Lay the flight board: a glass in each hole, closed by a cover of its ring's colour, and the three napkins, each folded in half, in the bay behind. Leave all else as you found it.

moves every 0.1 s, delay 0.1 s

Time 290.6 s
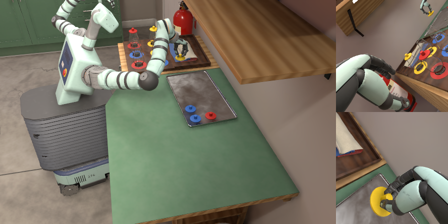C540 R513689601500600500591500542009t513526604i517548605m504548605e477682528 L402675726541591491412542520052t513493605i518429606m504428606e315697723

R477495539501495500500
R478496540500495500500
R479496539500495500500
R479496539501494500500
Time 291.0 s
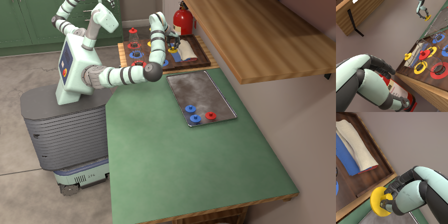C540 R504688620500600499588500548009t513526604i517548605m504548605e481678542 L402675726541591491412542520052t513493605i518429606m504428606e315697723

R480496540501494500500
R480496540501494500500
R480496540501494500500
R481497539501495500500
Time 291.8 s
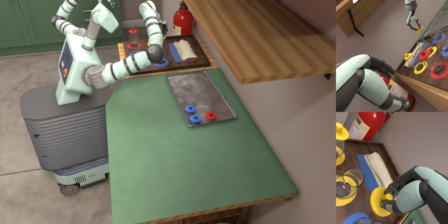C540 R488687655500600499580501561009t513526604i517548605m504548605e481673573 L402675726541591491412542520052t513493605i518429606m504428606e315697723

R487498524t502509498m500498500
R488501520t502508498i500493498m500499500
R490505516
R492507513t501508498
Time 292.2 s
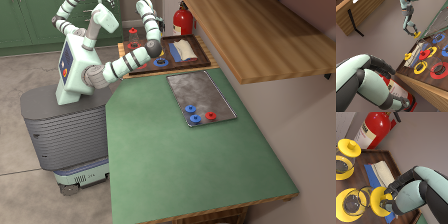C540 R483688665500600499579500561009t514526604i518548606m504548605e479672582 L402675726541591491412542520052t513493605i518429606m504428606e315697723

R495507509
R496505506
R497502502
hold
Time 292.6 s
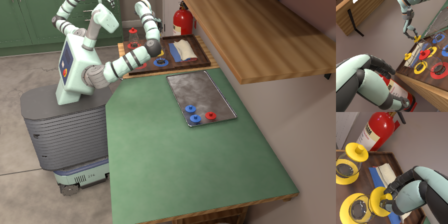C540 R482691668500600500579500561009t514526604i518548606m504548605e478673585 L402675726541591491412542520052t513493605i518429606m504428606e315697723

hold
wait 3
R500498497
R501498497
hold
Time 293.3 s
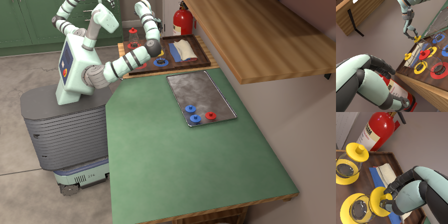C540 R482691668500600500579500561009t514526604i518548606m504548605e479674585 L402675726541591491412542520052t513493605i518429606m504428606e315697723

hold
hold
R499501498
R500505498
R500507498
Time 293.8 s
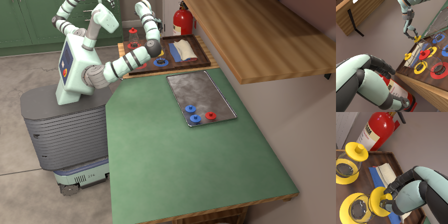C540 R482692668500600500579500561009t514526604i518548606m504548605e479674585 L402675726541591491412542520052t513493605i518429606m504428606e315697723

R499508498
R499505499
R499502499
hold
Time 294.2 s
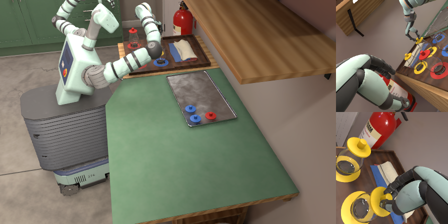C540 R482695668500600500579500561009t514526604i518548606m504548605e480676584 L402675726541591491412542520052t513493605i518429606m504428606e315697723

hold
Rt501506499i499495498
Rt500502500i500498500m500499500
Rt500499500i500501500m500501500
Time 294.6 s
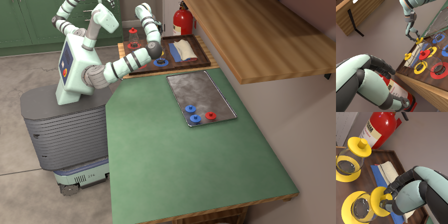C540 R482695668500600500579500561010t513525605i518548606m504548605e480676584 L402675726541591491412542520052t513493605i518429606m504428606e315697723

Ri500501500m500502500
Rt500498500i500502500m500503500
Rt500498500i500503500m500503500
Rt500495500i500507500m500507500
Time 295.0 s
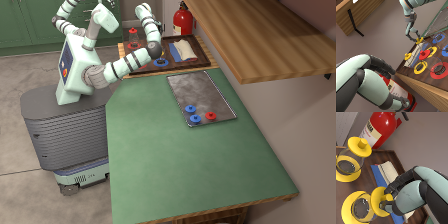C540 R482695668500600500579500561015t513523605i518550606m504551605e480676584 L402675726541591491412542520052t513493605i518429606m504428606e315697723

Rt500490500i500513500m500512500
Ri500512500m500512500
Rt500495500
hold
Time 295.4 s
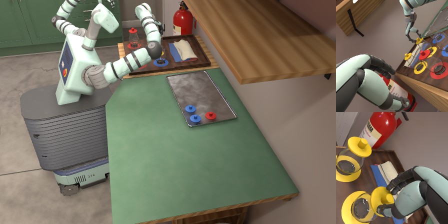C540 R482695668500600500579500561036t513515605i518563606m504563605e480676584 L402675726541591491412542520052t513493605i518429606m504428606e315697723

hold
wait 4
R500493498
R500487497
R501483493
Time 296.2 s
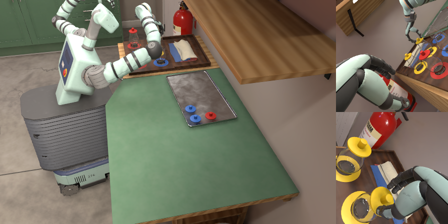C540 R482694668500600500579500561037t513514605i518564606m504564605e479675584 L402675726541591491412542520052t513493605i518429606m504428606e315697723

R503482487
R506486478e504499485
R509491469e508504476
R512495462
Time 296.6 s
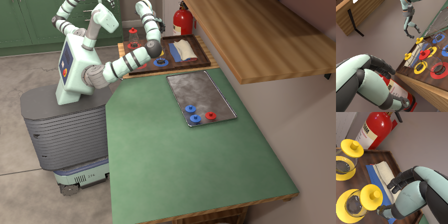C540 R485687661500600500579500561037t513514605i518564606m504564605e481673576 L402675726541591491412542520052t513493605i518429606m504428606e315697723

R513499459
R514499457
R513498456
R513498456
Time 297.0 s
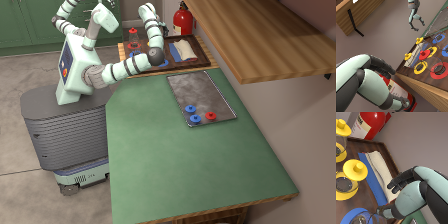C540 R491687643500600500579499561037t513514605i518564606m504564605e483675558 L402675726541591491412542520052t513493605i518429606m504428606e315697723

R514499456e500512462
R514500456
R514500456
R514500456
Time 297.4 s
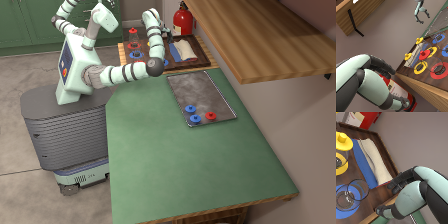C540 R496688623500600501579499561037t513514605i518564606m504564605e481679540 L402675726541591491412542520052t513493605i518429606m504428606e314697723

R514500456
R514500456
R513501456
R513503456
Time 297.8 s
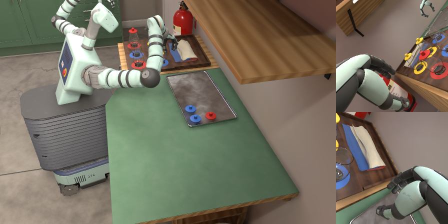C540 R503688604500600500579500561037t513514605i518564606m504564605e474682523 L402675726541591491412542520052t513493605i518429606m504428606e314697723

R514504457
R514505457
R513506457
R513507458
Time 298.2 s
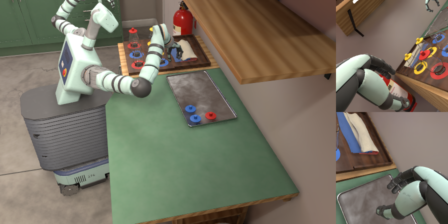C540 R509691585500600500579500562037t513514605i518564606m504564605e463683509 L402675726541591491412542520052t513493605i518429606m504428606e315697723

R513508458
R513510458
R513511458
R513512458
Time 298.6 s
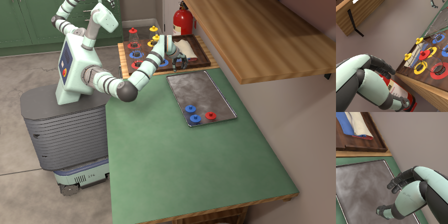C540 R515696566500600500579500561037t513514605i518564606m504564605e448677500 L402675726541591491412542520052t513493605i518429606m504428606e315697723

R513513458
R512515460
R512516461
R511516463
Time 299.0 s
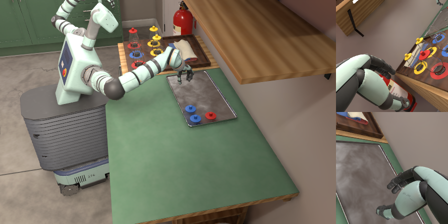C540 R521703548500600500579500561037t513514605i518564606m504564605e440673498 L402675726541591491412542520052t513493605i518429606m504428606e315697723

R510516466
R509517470
R507517474
R505517480
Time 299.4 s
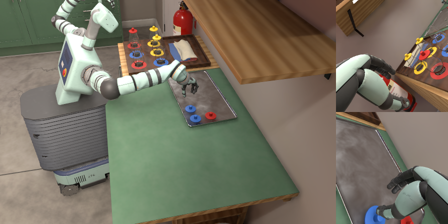C540 R525711534500600500579500561037t513514605i518564606m504564605e438673497 L402675726541591491412542520052t513493605i518429606m504428606e315697723

R503518486
R502517493
R500516498
R499513500
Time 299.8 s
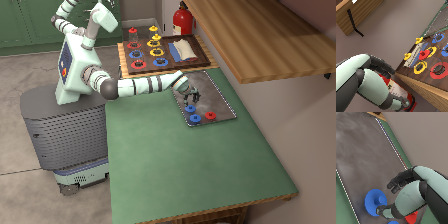C540 R527719529500600500579500561037t513514605i518564606m504564605e438673497 L402675726541591491412542520052t513493605i518429606m504428606e315697723

R498509500
R498504500
hold
hold
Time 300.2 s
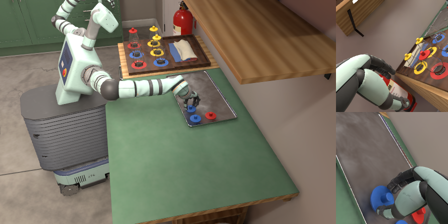C540 R527723529500600500579500561037t513514605i518564606m504564605e438673497 L402675726541591491412542520052t513493605i518429606m504428606e315697723

hold
hold
R499498501
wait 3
R499499500t500503500i499497500m500499500
Rt500508499i499495499m500498499
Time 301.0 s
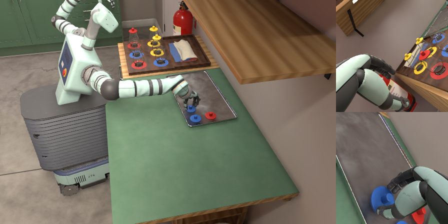C540 R527723529500600500579500561037t513515605i518563606m504564605e438673497 L402675726541591491412542520052t513493605i518429606m504428606e315697723

Rt500503500i500497500m500497500
R499498500t500503499i500497499m500499499
Rt500506499i500495499m500498500
Rt500503500i500497500m500496500
hold
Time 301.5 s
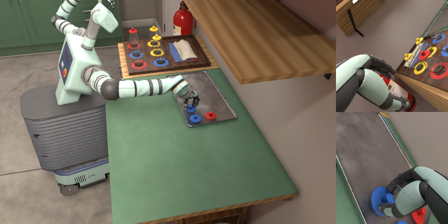C540 R527723529500600500579500561025t513522604i518557605m504561605e438673497 L402675726541591491412542520052t513493605i518429606m504428606e315697723

Rm499500500
Rt500505499i500496499m500499500
Rt499500500i500500499m500498500
Rt500504500i500495500m500496500
Ri500498501m500496501
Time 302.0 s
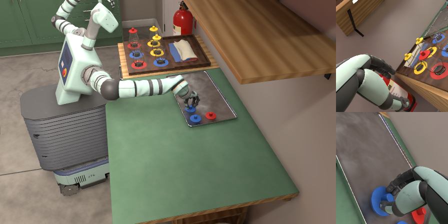C540 R527723529500600500579500561020t513524604i518555605m504558605e438673497 L402675726541591491412542520052t513493605i518429606m504428606e315697723

Rm500496500
Rt500504500i500495500m500495500
Ri500494500m500494500
Rt500504500i500494500m500495500
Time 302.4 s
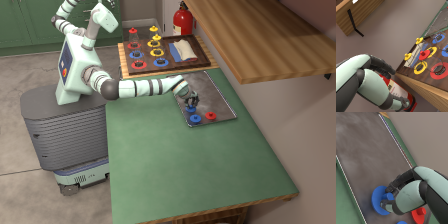C540 R527723529500600500579500561012t513527604i518551606m503552605e438673497 L402675726541591491412542520052t513493605i518429606m504428606e315697723

Rt500499500i500500499m500494500
Rt500504499i500496499m500499499
Rt501509497i500494498m500499498
Rt501510497
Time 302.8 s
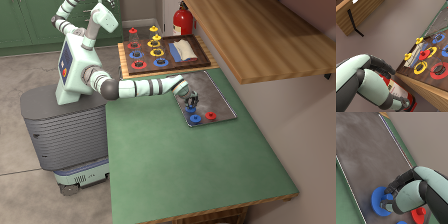C540 R527723529500600500579500561010t513526605i518549606m503549606e438673497 L402675726541591491412542520052t513493605i518429606m504428606e315697723

Rm500498499
Rm500497499
Ri499494498
hold
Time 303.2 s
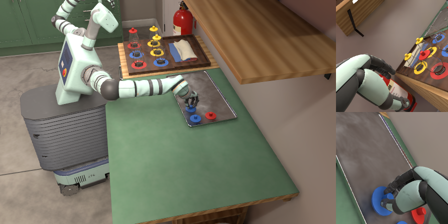C540 R527723529500600500579500561009t513528604i518549606m503550605e438673497 L402675726541591491412542520052t513493605i518429606m504428606e315697723

Rt501509498
R499495500
R499489500
R499483501t501510497i499493498
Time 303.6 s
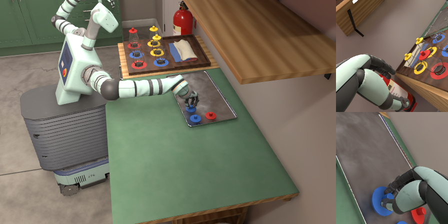C540 R527722529500600500579500561009t513528605i518549606m503550605e438673497 L402675726541591491412542520052t513493605i518429606m504428606e315697723

R498478502m501496499
R495474506
R490472513
R486473522i499493497m500496498
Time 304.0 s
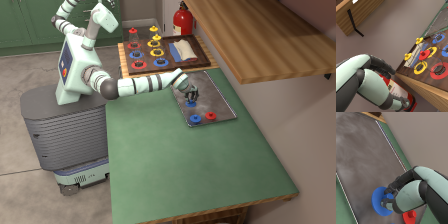C540 R525712531500600500579500561009t513528605i518549606m504550606e437672497 L402675726541591491412542520052t513493605i518429606m504428606e315697723

R482475530500499500500t501511496i499492497
R480477534501498500500e501501500
R479480536501497500500
R479482538500495500500
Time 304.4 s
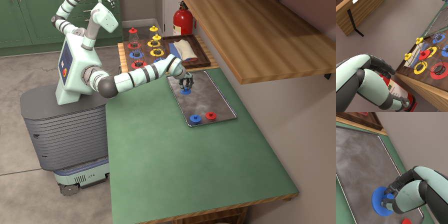C540 R518702545500600500578500563008t513528604i517548606m503550605e436671497 L402675726541591491412542520052t513493605i518429606m504428606e315697723

R479484539500493500500
R479486540501493501500
R479487539501492501500
R479489539501491500500
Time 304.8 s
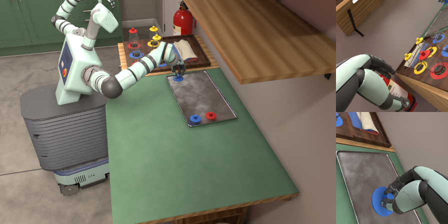C540 R509696563500600499572500570008t513528604i517548606m503550605e443674499 L402675726541591491412542520052t513493605i518429606m504428606e315697723

R479489540501491500500
R478490540501491500500
R478492540501490500500
R478492540500490501500
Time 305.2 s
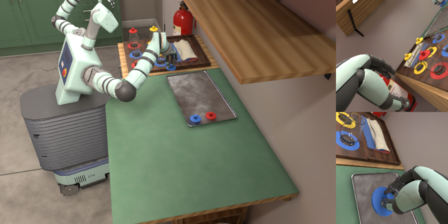C540 R500692581500600500561500579008t513528604i517548606m503550605e459683505 L402675726541591491412542520052t513493605i518429606m504428606e315697723

R478492540500490501500
R477494541501490500500
R476495540501490500500
R476495539500490500500
